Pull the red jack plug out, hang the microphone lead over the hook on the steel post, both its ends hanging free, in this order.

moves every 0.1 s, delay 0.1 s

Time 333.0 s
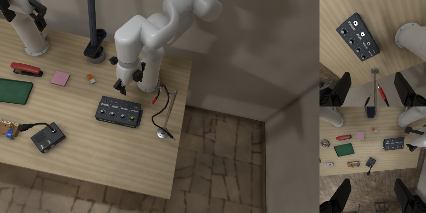C564 R415633377500600500596500471089e372637436 L489715377506599491566503575089e557666460

hold
hold
hold
hold
hold
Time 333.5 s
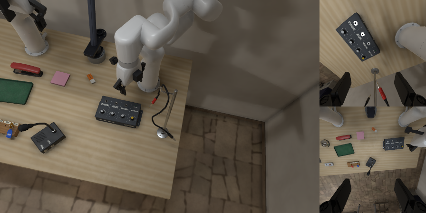C564 R415633377500600500596500471089e372637436 L489715377506599491566503575089e557666460

hold
hold
hold
hold
hold
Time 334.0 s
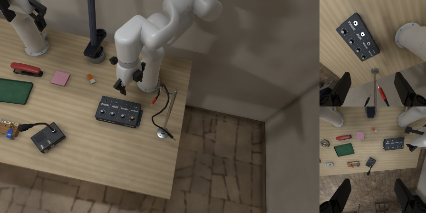C564 R415633377500600500596500471089e372637436 L489715377506599491566503575089e557666460

done
